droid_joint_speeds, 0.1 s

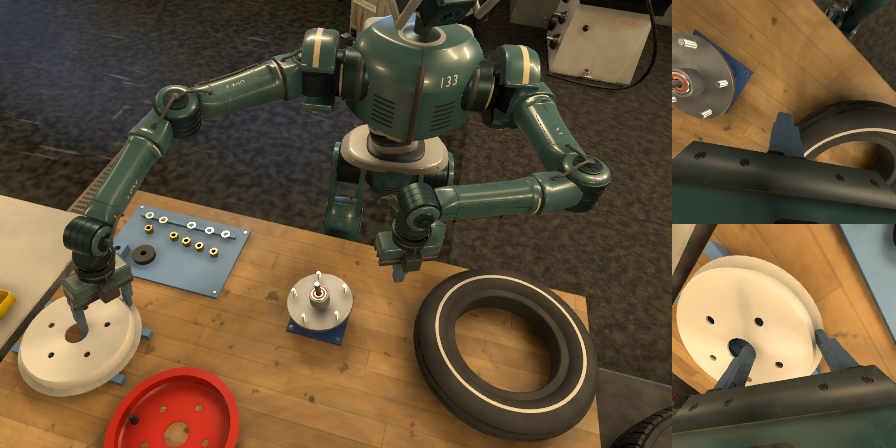R joints 90 58 -109 46 -81 65 114, 547 -590 46, 17 -11 -98, -80 57 -20, 83. L joints 92 13 -91 90 -87 89 -89, 445 -7 127, -1 -1 -100, -25 97 -1, 0. Torso joints 399. Base. Camera 981 -126 894, -65 -2 -76, -8 100 5

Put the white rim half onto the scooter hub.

[0.33, 0.15, 0.00, 0.30, -0.16, 0.25, 0.11, 0.33, 0.01, 0.03, 0.01, 0.05, 0.00, 0.00, 0.02, 1.00, -0.001, 0.000, 0.000, 0.00]
